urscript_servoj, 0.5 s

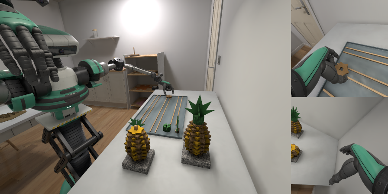R joints 120 47 -69 83 -101 99 -147, 548 -248 429, 0 0 -100, 100 0 0, 96, tips 15 -12 123, 21 106 124, 4 106 125, -13 107 122, -28 104 102. L joints 70 104 -89 76 104 -24 36, 387 736 49, 36 -21 -91, -51 -86 0, 44, tips 15 -6 124, 15 -87 126, 6 -43 74, -10 -40 66, -22 -39 59. Torso joints 251. Base. Camera 887 -351 468, -54 76 -35, 83 56 -7
servoj([2.0887, 0.8279, -1.2091, 1.4543, -1.7597, 1.7241, -2.5602]) # right
rq_move(0) # right
set_thumb([0.015, -0.012, 0.123]) # right
set_index([0.021, 0.106, 0.124]) # right
set_middle([0.004, 0.106, 0.125]) # right
set_ring([-0.013, 0.107, 0.122]) # right
set_little([-0.028, 0.104, 0.102]) # right
servoj([1.2236, 1.8200, -1.5577, 1.3229, 1.8162, -0.4214, 0.6329]) # left
rq_move(138) # left
set_thumb([0.015, -0.006, 0.124]) # left
set_index([0.015, -0.087, 0.126]) # left
set_middle([0.006, -0.043, 0.074]) # left
set_ring([-0.010, -0.040, 0.066]) # left
set_little([-0.022, -0.039, 0.059]) # left
set_torso([0.251])
set_base([0.000, 0.000, 0.0000])

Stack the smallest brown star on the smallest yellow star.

servoj([1.1947, 1.8021, -1.6003, 1.3194, 1.8065, -0.3497, 0.6619]) # left
rq_move(144) # left
set_thumb([0.015, -0.009, 0.124]) # left
set_index([0.015, -0.085, 0.126]) # left
set_base([0.000, 0.000, 0.0001])
